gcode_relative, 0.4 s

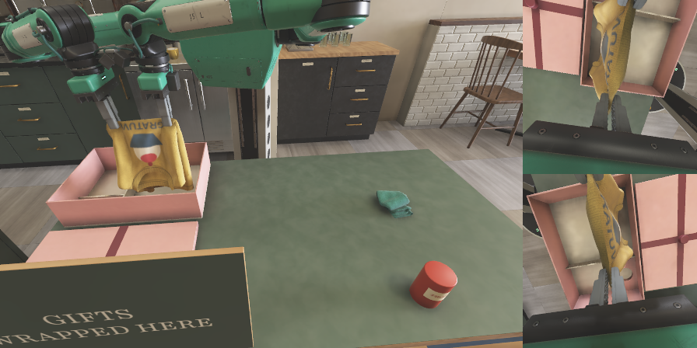R 509 -181 276, -2 6 -100, 96 28 0, 7. L 473 -54 276, 0 -3 -100, -96 -27 1, 7. Base. Camera 985 304 541, -77 -18 -61, -21 98 -2

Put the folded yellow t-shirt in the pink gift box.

T1 G91 G1 X16.2 Y4.8 Z-16.7 A0.0 B0.0 C0.0 S6.0
T2 G91 G1 X16.3 Y4.7 Z-17.5 A0.0 B0.0 C0.0 S6.3
